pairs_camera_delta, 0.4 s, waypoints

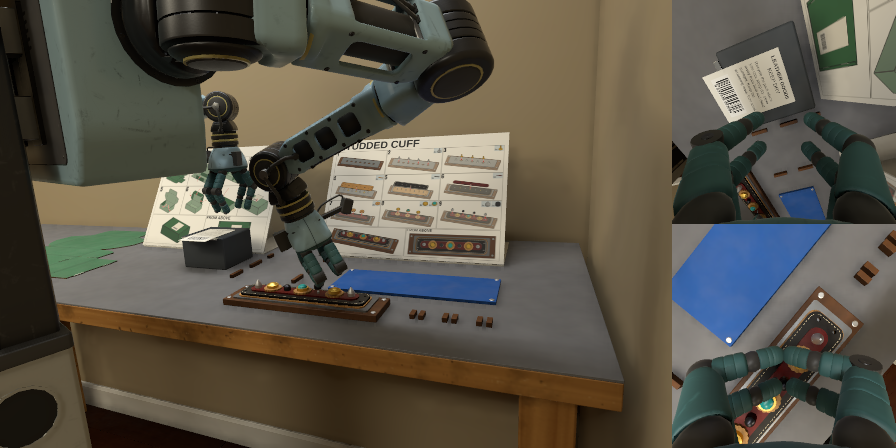R -8 102 772, 39 88 28, 28 18 -94, 0, tips 19 -7 108, 19 7 107, -19 10 109, -19 -10 109. L -241 -44 1047, 6 98 20, 69 -19 70, 40, tips 19 28 131, 19 -28 131, -19 -28 131, -19 28 131. Base. Camera 293, -6 -98 -20

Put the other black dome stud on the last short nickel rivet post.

R: position x=+1 y=+4 z=+2 grip=+1 thumb thumb_x=+0 thumb_y=+0 thumb_z=+1 index index_x=+0 index_y=+0 index_z=+0 middle middle_x=+0 middle_y=-3 middle_z=-2 ring ring_x=+0 ring_y=+3 ring_z=-2 | L: position x=+0 y=+0 z=+0 grip=+1 thumb thumb_x=+0 thumb_y=+0 thumb_z=+0 index index_x=+0 index_y=+0 index_z=+0 middle middle_x=+0 middle_y=+0 middle_z=+0 ring ring_x=+0 ring_y=+0 ring_z=+0 | base forward=+0 left=+0 turn_left=+0.0
